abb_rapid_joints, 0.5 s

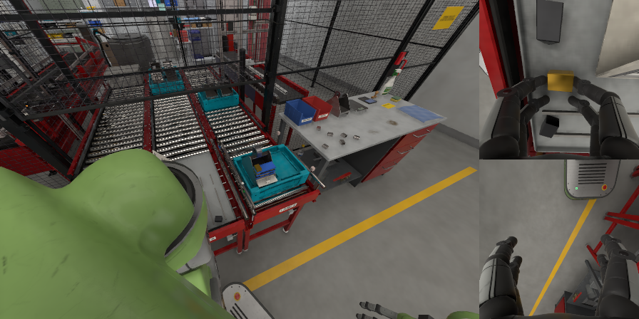R joints 19 -35 58 94 108 162 -1, 355 -292 198, 0 0 -100, 0 100 0, 126, tips 18 -74 147, 18 74 147, -18 74 147, -18 -74 147. L joints 63 -39 60 63 149 101 -28, 214 454 24, 0 0 -100, 41 91 0, 34, tips 18 23 147, 18 -27 147, -18 -23 147, -18 24 147. Torso joints 832. Base. Head 43 46. Camera 90 55 880, 51 48 -72, 68 -73 0
T_ROB_R: MoveAbsJ [19.0,-35.2,58.4,94.2,107.7,161.9,-1.3], vmax, fine, tool0;
T_ROB_R: g_MoveTo 126.1;
T_ROB_R: Set_thumb [18.4,-73.8,146.7];
T_ROB_R: Set_index [18.4,73.7,146.7];
T_ROB_R: Set_middle [-18.4,73.7,146.7];
T_ROB_R: Set_ring [-18.4,-73.7,146.7];
T_ROB_L: MoveAbsJ [62.7,-38.6,59.8,63.0,148.7,101.5,-28.2], vmax, fine, tool0;
T_ROB_L: g_MoveTo 34.1;
T_ROB_L: Set_thumb [18.3,23.5,146.8];
T_ROB_L: Set_index [18.4,-26.7,147.2];
T_ROB_L: Set_middle [-18.4,-23.5,146.5];
T_ROB_L: Set_ring [-18.4,23.5,146.5];
Set_torso [832.1];
Set_base [0.0,0.0,0.0];
Set_head [43.0,45.8];

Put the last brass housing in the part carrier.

T_ROB_L: MoveAbsJ [62.7,-40.6,62.4,64.8,147.1,104.7,-29.8], vmax, fine, tool0;
T_ROB_L: g_MoveTo 16.4;
T_ROB_L: Set_thumb [18.3,18.3,145.2];
T_ROB_L: Set_index [18.4,-17.7,145.0];
T_ROB_L: Set_middle [-18.4,-17.4,144.4];
T_ROB_L: Set_ring [-18.4,18.3,144.5];
Set_base [0.0,-0.1,0.0];
